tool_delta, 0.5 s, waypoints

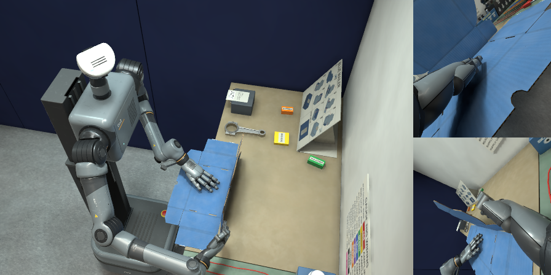R -16 1446 758, -19 -4 98, 93 31 19, 0, tips 58 90 67, 29 102 125, 6 107 125, -18 107 121. L -79 1640 1075, 20 97 -13, -81 24 54, 28, tips 58 -103 74, 33 -143 96, 6 -153 101, -22 -145 97. Base. Camera 2406, -2 77 64, 100 2 0

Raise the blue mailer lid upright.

R481514475508458471546t459432557i498482500m500478500r502478500 L498507512492500499485t500501501i500501501m500525521r500500501 B500500500
